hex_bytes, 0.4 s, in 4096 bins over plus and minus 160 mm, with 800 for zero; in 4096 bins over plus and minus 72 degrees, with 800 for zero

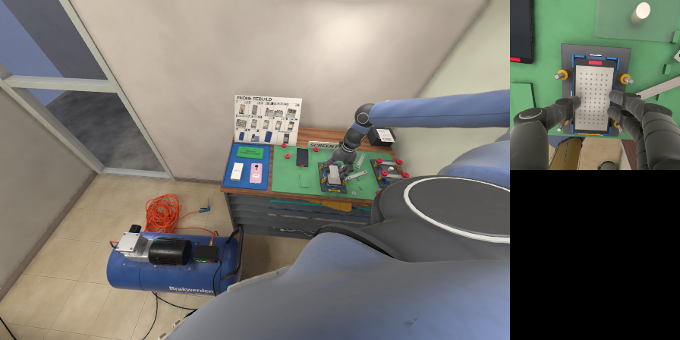R 427 812 614, 0 100 0, 99 0 -10, 46, tips 0 -36 177, 15 33 178, -15 33 178. Base. Head -28 52. Camera 879, 0 79 61, 100 0 0

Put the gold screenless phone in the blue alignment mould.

80380785D800800800CB3800800800800800800800800800800800800800800
